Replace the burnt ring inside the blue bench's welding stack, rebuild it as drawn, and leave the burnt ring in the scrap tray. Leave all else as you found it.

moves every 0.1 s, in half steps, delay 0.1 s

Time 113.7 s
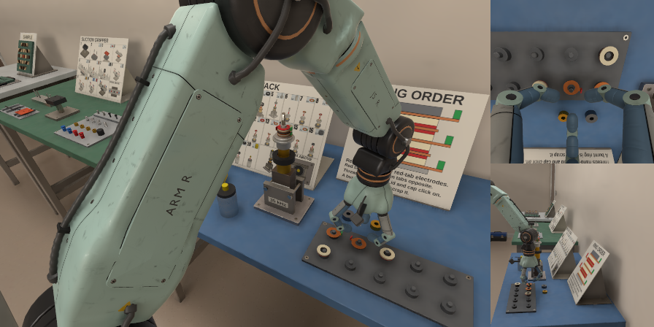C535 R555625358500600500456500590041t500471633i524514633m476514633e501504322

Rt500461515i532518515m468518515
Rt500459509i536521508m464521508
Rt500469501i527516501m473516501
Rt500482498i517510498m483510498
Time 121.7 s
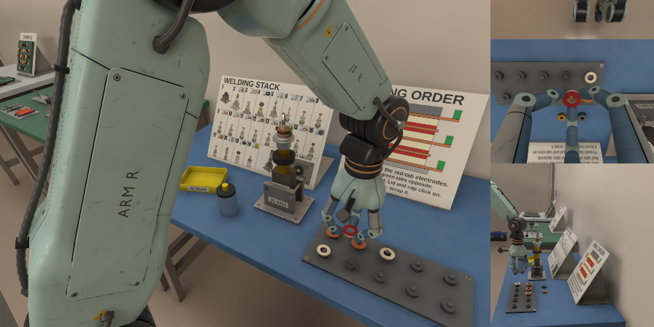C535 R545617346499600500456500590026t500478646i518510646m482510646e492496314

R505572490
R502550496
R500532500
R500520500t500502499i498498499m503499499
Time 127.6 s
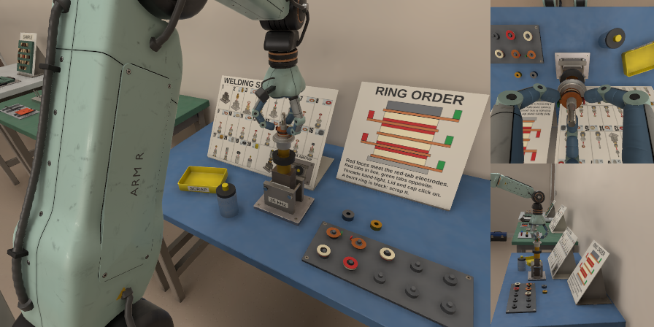C535 R516579398500600500456500590040t500472633i524514633m476514632e478494322

R500500500
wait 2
Rt500505500i496498500m506497500
Ri494496500m509495500
Rt500505500i496498500m504498500
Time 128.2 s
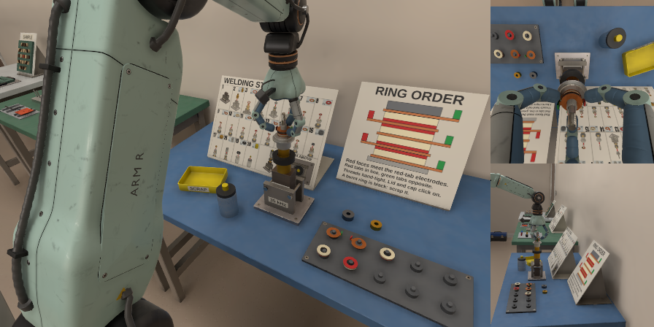C535 R516579398500600500456500590039t500473633i524514633m477514632e478494322

Rt500503500i495498500m504497500
Rt500503500i496498500m500499500
Rt500499499i499499499m501499499
Rt500499498i498499498m503499498
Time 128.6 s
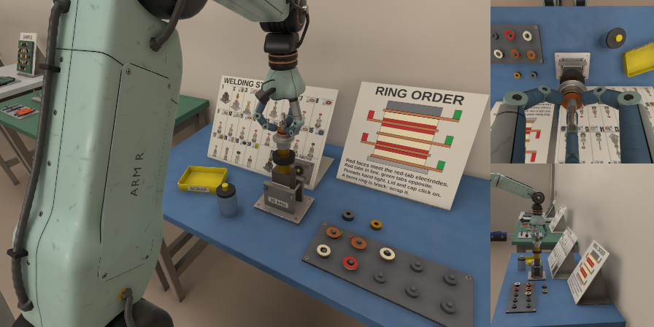C535 R516579398500600500456500590027t500478633i519511633m482510633e478494322

hold
Rt500502500i497498499m504498499
Rt500502500
R500498500
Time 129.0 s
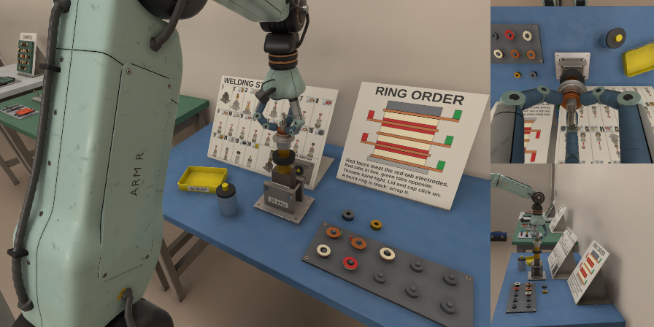C535 R516579398500600500456500590026t500477631i518510631m483510632e478494322

R500498500
R500496498
R500488498
R500482500
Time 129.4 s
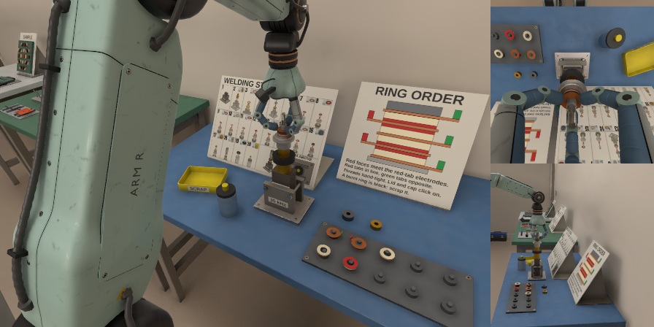C535 R516578398500600500456500590025t500478632i517510632m483510632e478494322

R500480500
R500484500
R500490500
hold
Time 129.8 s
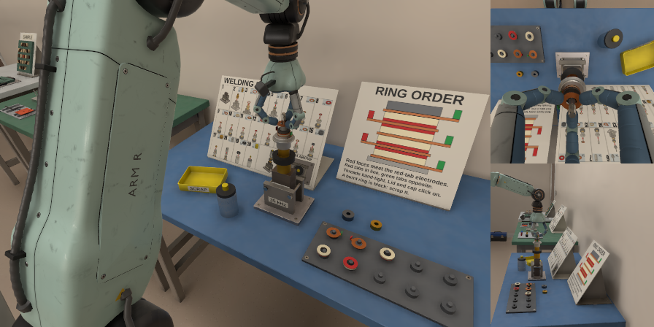C535 R516575398500600500456500590025t500478632i518510632m484510632e478494322

R500500500
hold
hold
R500486500
R500470500
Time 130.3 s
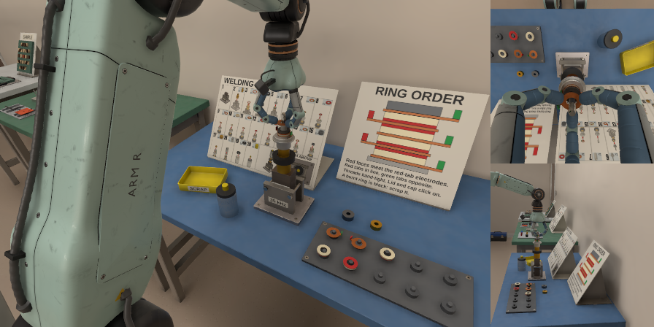C535 R516574398500600500456500590025t500478632i518510632m484510632e477494321

R504450496
R511440491
R527456475
R546480458
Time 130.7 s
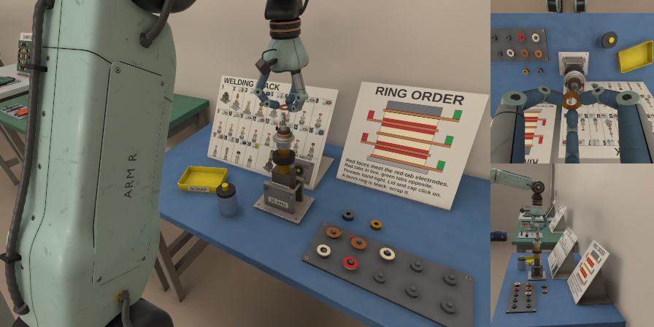C535 R517563396500600500456500590025t500478632i518510632m484510632e477493320

R565500443
R576512432
R578520428
R580528428
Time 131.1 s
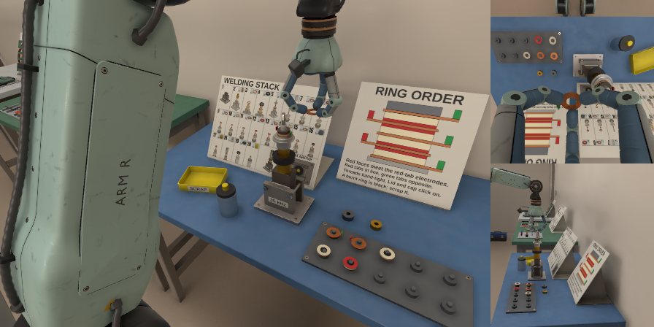C535 R534564381499600500456500590025t500478632i518510632m484510632e480491314

R576538434
R571550438
R565562441
R561574445
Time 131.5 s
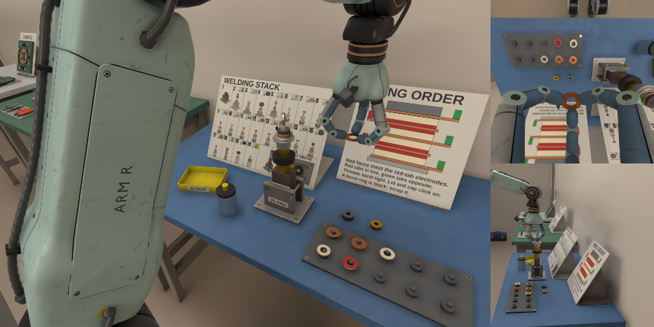C535 R549573369499600500456500590025t500478632i517510632m484509632e484492313

R555582451
R550586455
R548584456
R548584458
